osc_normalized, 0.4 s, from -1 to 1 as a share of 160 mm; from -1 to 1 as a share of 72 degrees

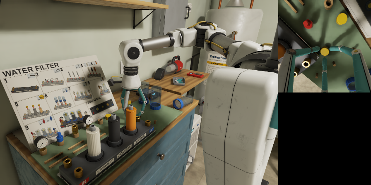R 474 -100 31, 0 0 -100, 46 -89 0, 36, tips 0 -24 200, 21 12 199, -21 13 199. Base. Camera -37 363 433, 66 -65 -38, -70 -71 2

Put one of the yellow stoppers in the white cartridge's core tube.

[0.004, 0.001, -0.024, 0.000, 0.000, 0.000, 0.88, 0.000, 0.049, 0.001, -0.032, -0.016, 0.000, 0.033, -0.021, 0.000, 0.000, 0.000, 0.000]
